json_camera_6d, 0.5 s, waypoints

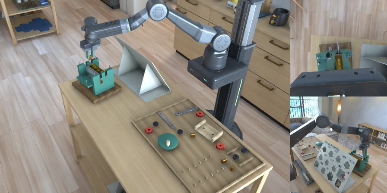R -333 -248 1714, -17 64 75, 75 -41 52, 21. Base. Camera 1073, 0 -78 -63
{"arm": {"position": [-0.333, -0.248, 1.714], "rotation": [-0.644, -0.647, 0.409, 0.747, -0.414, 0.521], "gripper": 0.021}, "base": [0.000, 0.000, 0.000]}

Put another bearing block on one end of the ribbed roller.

{"arm": {"position": [-0.333, -0.243, 1.717], "rotation": [-0.640, -0.645, 0.418, 0.753, -0.416, 0.511], "gripper": 0.009}, "base": [0.000, 0.000, 0.000]}
